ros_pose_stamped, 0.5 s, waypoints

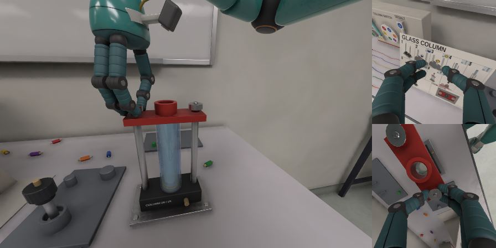R 398 -142 1008, 1 0 -100, -53 85 -1, 15, tips 0 -16 145, 12 15 146, -12 16 146. L 589 285 1102, 83 -15 -53, -18 -98 0, 31, tips 0 25 145, 12 -24 147, -12 -23 146. Base. Head -42 21. Camera 177 -62 1057, 70 -62 -36, -67 -75 0
right_pose: {position: {x: 0.3978, y: -0.1422, z: 1.0084}, orientation: {x: -0.278, y: 0.960, z: -0.003, w: 0.006}}
right_gripper: {position: 0.0150}
right_thumb: {thumb_x: 0.0000, thumb_y: -0.0162, thumb_z: 0.1448}
right_index: {index_x: 0.0115, index_y: 0.0153, index_z: 0.1459}
right_middle: {middle_x: -0.0115, middle_y: 0.0164, middle_z: 0.1461}
left_pose: {position: {x: 0.5886, y: 0.2851, z: 1.1023}, orientation: {x: 0.872, y: -0.079, z: 0.481, w: 0.042}}
left_gripper: {position: 0.0312}
left_thumb: {thumb_x: 0.0000, thumb_y: 0.0247, thumb_z: 0.1455}
left_index: {index_x: 0.0115, index_y: -0.0237, index_z: 0.1469}
left_middle: {middle_x: -0.0115, middle_y: -0.0235, middle_z: 0.1461}
base: {forward: 0.0000, left: 0.0000, turn_left: 0.000}
head: {pan: -0.728, tilt: 0.366}

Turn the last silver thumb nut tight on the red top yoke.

right_pose: {position: {x: 0.3957, y: -0.1413, z: 1.0084}, orientation: {x: 0.305, y: 0.952, z: 0.002, w: 0.005}}
right_gripper: {position: 0.0005}
right_thumb: {thumb_x: 0.0000, thumb_y: 0.0078, thumb_z: 0.1328}
right_index: {index_x: 0.0115, index_y: -0.0027, index_z: 0.1379}
right_middle: {middle_x: -0.0115, middle_y: -0.0037, middle_z: 0.1381}
left_pose: {position: {x: 0.5884, y: 0.2848, z: 1.1024}, orientation: {x: 0.872, y: -0.079, z: 0.481, w: 0.042}}
left_gripper: {position: 0.0313}
left_thumb: {thumb_x: 0.0000, thumb_y: 0.0245, thumb_z: 0.1455}
left_index: {index_x: 0.0115, index_y: -0.0242, index_z: 0.1469}
left_middle: {middle_x: -0.0115, middle_y: -0.0236, middle_z: 0.1460}
base: {forward: -0.0001, left: 0.0000, turn_left: 0.000}
head: {pan: -0.726, tilt: 0.366}
